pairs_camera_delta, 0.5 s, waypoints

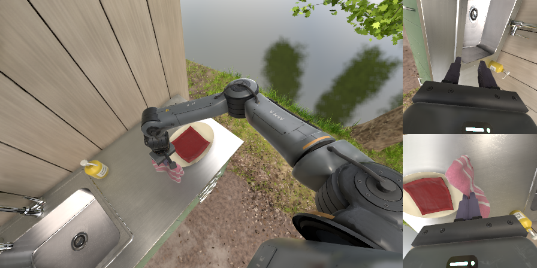R -165 129 747, -5 54 84, -68 60 -42, 4. L -371 551 586, -53 -6 85, -51 -77 -37, 41. Base. Camera 916, 0 -50 -87

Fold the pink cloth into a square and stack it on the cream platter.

R: position x=+22 y=-80 z=+76 rotation rx=-0.1 ry=+0.2 rz=+0.5 grip=+2 | L: position x=+0 y=+0 z=+0 rotation rx=-0.1 ry=+0.0 rz=+0.0 | base forward=+0 left=+0 turn_left=+0.0
